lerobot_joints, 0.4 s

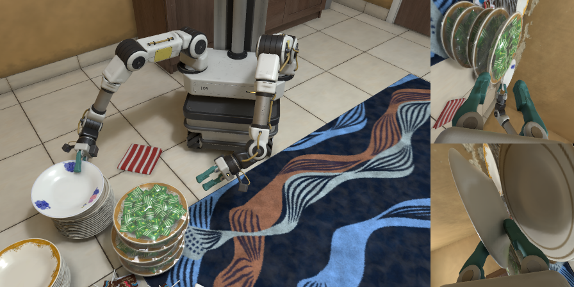R joints 37 73 -14 78 -54 -63 -56, 552 -503 210, 95 6 -30, -30 -2 -95, 4. L joints -13 57 -5 86 -70 -51 -49, 606 -45 284, 46 -79 -40, 21 -35 91, 36. Torso joints 23. Camera 1278 75 1101, -72 -9 -69, -13 99 1
{"right_j1.pos": 37.1, "right_j2.pos": 73.2, "right_j3.pos": -14.2, "right_j4.pos": 77.7, "right_j5.pos": -54.2, "right_j6.pos": -63.3, "right_j7.pos": -56.4, "right_grip.pos": 6, "left_j1.pos": -12.8, "left_j2.pos": 57.1, "left_j3.pos": -5.5, "left_j4.pos": 85.9, "left_j5.pos": -70.3, "left_j6.pos": -50.9, "left_j7.pos": -49.5, "left_grip.pos": 50, "t1.pos": 23.3}

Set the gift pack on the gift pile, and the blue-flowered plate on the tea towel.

{"right_j1.pos": 41.7, "right_j2.pos": 68.2, "right_j3.pos": -14.3, "right_j4.pos": 95.6, "right_j5.pos": -53.2, "right_j6.pos": -78.0, "right_j7.pos": -68.0, "right_grip.pos": 0, "left_j1.pos": -12.8, "left_j2.pos": 57.1, "left_j3.pos": -5.5, "left_j4.pos": 85.9, "left_j5.pos": -70.3, "left_j6.pos": -50.9, "left_j7.pos": -49.5, "left_grip.pos": 50, "t1.pos": 23.5}
